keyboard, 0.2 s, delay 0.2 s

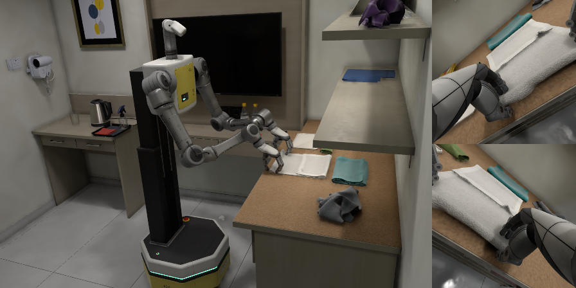R 240 869 1822, 1 100 0, 93 -1 -36, 38, tips 14 24 134, 25 78 135, 6 77 135, -11 78 131. L 325 868 2035, 0 100 -1, -92 0 38, 38, tips 14 -23 134, 25 -78 135, 6 -78 136, -12 -78 132. Base. Camera 887, -2 36 93, 100 7 0

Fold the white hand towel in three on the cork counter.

R> x4 thumb 1 4 0 index -1 -3 0 middle 0 -4 0 ring 0 -4 0 L> x5 thumb 0 -3 0 index 0 4 0 middle 0 3 0 ring 0 3 0
